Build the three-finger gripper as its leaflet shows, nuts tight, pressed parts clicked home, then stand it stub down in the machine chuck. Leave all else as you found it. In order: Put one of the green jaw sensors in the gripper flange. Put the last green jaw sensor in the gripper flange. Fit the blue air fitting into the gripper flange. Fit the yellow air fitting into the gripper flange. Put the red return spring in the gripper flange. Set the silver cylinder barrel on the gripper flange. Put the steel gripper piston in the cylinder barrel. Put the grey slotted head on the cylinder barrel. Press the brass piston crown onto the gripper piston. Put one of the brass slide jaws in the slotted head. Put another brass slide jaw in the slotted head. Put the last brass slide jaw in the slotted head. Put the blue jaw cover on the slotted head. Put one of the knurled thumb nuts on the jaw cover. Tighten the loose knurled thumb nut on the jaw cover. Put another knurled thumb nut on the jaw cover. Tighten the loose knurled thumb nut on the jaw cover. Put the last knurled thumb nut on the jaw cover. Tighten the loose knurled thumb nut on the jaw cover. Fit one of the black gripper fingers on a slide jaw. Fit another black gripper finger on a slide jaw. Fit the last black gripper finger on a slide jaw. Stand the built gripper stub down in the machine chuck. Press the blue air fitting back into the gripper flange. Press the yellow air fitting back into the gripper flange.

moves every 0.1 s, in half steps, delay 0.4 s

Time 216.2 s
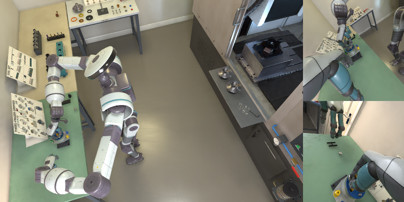C557 R285910435500600500433500426009t519536654i524576655m509556588e280836567 L303902369500600500535500406108t522506653i530378655m506378655e410809317

Rt486509500i513491500
Rt493509499i505491499
Rt502509499i498492498
Rt507510499i494491498
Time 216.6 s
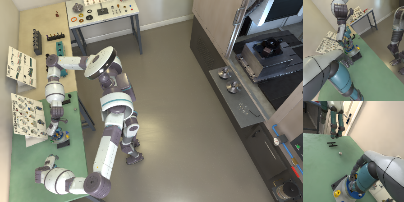C557 R286910435500600500433500426015t516533654i529580655m509556588e279836567 L303902369500600500535500406108t522506653i530378655m506378655e410809317

Rt509505500
Ri495494498
Rt508502500i496495498
Rt509502500i495496498
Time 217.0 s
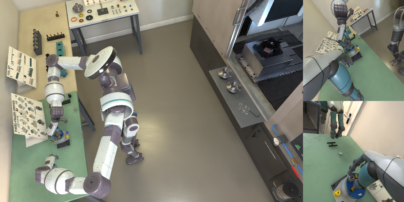C557 R286910435501600500433500426000t504543653i540570655m509556588e279836567 L303902369500600500535500406108t522506653i530378655m506378655e410809317

Rt510502499i494496497
Rt511503498i493496497
Rt511504498i493495497
Rt511505499i494494498
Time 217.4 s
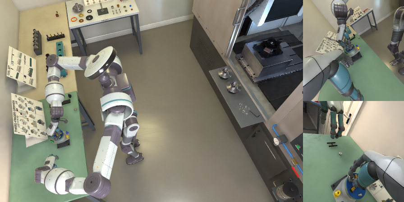C557 R286910434500600500433500426000t507544653i537571655m509556588e279836567 L303902369500600500535500406108t522506653i530378655m506378655e410809317

Rt510506498i495493498
Rt505499500i496501500
Rt503496500i498503500
Rt502495500i500505500
